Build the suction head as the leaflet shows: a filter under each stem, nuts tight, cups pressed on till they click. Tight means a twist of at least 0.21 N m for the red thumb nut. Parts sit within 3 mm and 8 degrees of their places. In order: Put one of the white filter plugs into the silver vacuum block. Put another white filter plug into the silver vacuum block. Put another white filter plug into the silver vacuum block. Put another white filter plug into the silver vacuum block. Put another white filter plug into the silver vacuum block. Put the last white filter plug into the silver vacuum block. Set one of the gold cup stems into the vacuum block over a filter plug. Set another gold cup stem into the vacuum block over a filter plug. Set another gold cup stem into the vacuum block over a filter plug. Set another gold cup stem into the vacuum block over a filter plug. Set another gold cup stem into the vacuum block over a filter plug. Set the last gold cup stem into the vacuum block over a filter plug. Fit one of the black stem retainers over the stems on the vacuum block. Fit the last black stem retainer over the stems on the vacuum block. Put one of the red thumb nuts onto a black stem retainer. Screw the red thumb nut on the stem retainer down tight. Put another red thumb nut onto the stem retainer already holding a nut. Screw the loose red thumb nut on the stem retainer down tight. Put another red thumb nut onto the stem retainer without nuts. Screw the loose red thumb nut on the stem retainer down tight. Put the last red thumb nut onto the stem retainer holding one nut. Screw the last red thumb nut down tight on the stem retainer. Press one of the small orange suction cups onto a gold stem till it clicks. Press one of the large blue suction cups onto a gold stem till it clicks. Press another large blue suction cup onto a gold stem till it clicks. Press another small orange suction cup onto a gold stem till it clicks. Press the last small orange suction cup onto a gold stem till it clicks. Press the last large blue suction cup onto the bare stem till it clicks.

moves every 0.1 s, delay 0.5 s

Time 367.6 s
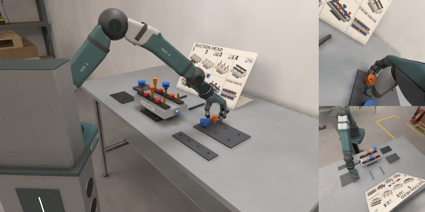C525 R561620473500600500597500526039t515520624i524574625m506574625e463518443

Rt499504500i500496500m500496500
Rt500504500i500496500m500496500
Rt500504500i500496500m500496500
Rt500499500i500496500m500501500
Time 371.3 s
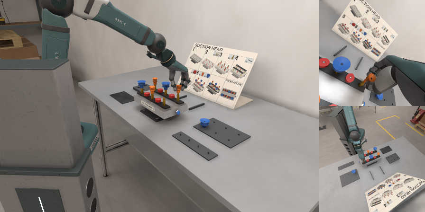C525 R520590488500600500590500544015t515533624i524562625m506562625e425501436

hold
R500502500
R500504500
R500505500
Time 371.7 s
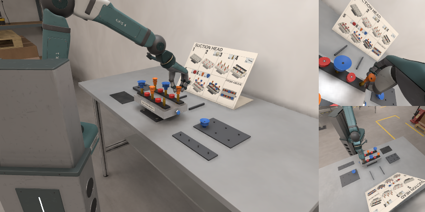C525 R520592488500600500590500544015t515533624i524562625m506562625e425501437

R500505500
hold
R500503500
R500502500t500516494
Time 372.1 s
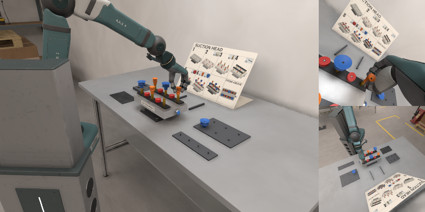C525 R520593488500600500590500544015t515533624i524562625m506562625e426501437

R500500500
hold
R500499500
hold
